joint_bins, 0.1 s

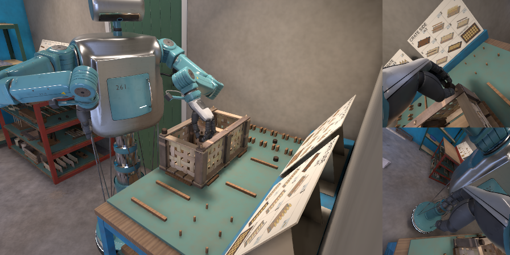R joints 83 54 -74 108 121 -110 -105, 332 -258 279, 0 0 -100, -97 25 0, 38, tips 15 20 124, 24 73 125, 6 73 126. L joints 63 20 -60 105 27 -105 74, 518 90 235, -1 -3 -100, -97 -26 1, 14, tips 15 -33 124, 23 -62 125, 5 -61 125. Torso joints 373. Base. Camera 1136 -449 655, -71 56 -43, 61 79 2

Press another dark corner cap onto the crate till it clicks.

128 128 128 128 128 128 128 101 128 128 128 128 128 128 128 128 128 126 129 128 128 127 131 129 0 128 128 128 128 128 128 128 128 128 128 128 128 128
